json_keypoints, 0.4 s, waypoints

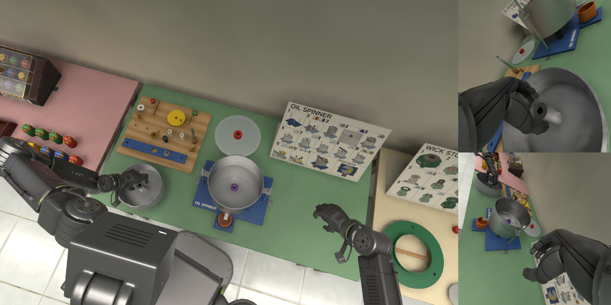R 424 -329 1148, 0 0 -100, 49 87 0, 28, tips 13 19 104, 18 60 106, 3 60 105, -11 60 102, -23 62 92. L 249 338 882, 1 0 -100, -91 42 -1, 46, tips 13 -10 104, 20 -68 105, 5 -68 105, -9 -33 56, -18 -33 50. Base. Camera 159 -106 2055, 33 15 -93, 50 -86 3
{"right": {"points": [424.0, -328.8, 1267.5, 412.0, -349.5, 1147.5, 435.8, -307.6, 1147.6], "thumb": [12.6, 19.2, 104.2], "index": [18.0, 60.1, 105.8], "middle": [3.1, 59.9, 104.8], "ring": [-10.9, 59.7, 102.2], "little": [-22.9, 62.0, 91.7]}, "left": {"points": [248.3, 338.1, 1001.6, 219.4, 351.3, 881.3, 279.0, 324.1, 881.9], "thumb": [12.8, -10.2, 104.4], "index": [19.9, -68.3, 105.4], "middle": [5.3, -68.3, 105.2], "ring": [-8.7, -33.4, 55.7], "little": [-18.3, -33.1, 49.6]}, "base": [0.0, 0.0, 0.000]}

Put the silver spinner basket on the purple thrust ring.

{"right": {"points": [423.5, -329.5, 1267.8, 411.7, -350.1, 1147.6, 435.3, -307.3, 1147.9], "thumb": [12.7, 19.2, 104.2], "index": [18.0, 60.0, 105.8], "middle": [3.1, 60.1, 104.7], "ring": [-10.9, 59.5, 102.2], "little": [-23.6, 62.7, 91.6]}, "left": {"points": [248.4, 338.0, 975.6, 225.2, 348.6, 855.4, 273.3, 326.7, 855.8], "thumb": [12.9, -16.4, 104.4], "index": [19.9, -60.7, 105.5], "middle": [5.2, -60.6, 105.2], "ring": [-8.8, -33.4, 55.6], "little": [-17.5, -32.9, 48.1]}, "base": [0.0, -0.2, 0.000]}
